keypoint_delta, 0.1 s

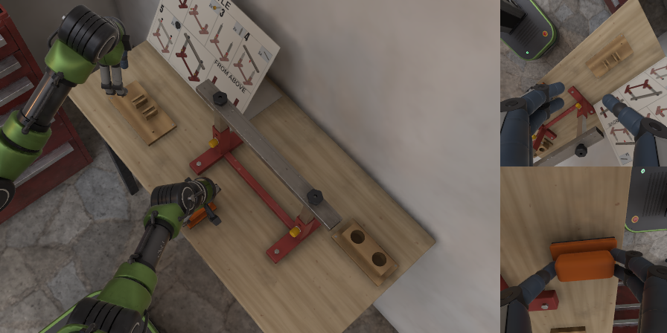R -88 1227 441, -8 99 8, -75 -1 -66, 64, tips 0 -39 145, 12 42 146, -12 42 146. L -244 918 630, 0 100 0, 7 0 100, 49, tips 0 34 145, 12 -33 146, -12 -33 147. Base. Camera 1270, 4 91 42, 100 -4 0

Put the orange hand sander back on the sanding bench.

R500510499488500491510500510t500530493i500474495m500473495 L500500500500500504499500495t500500500i500500500m500500500 B500500500
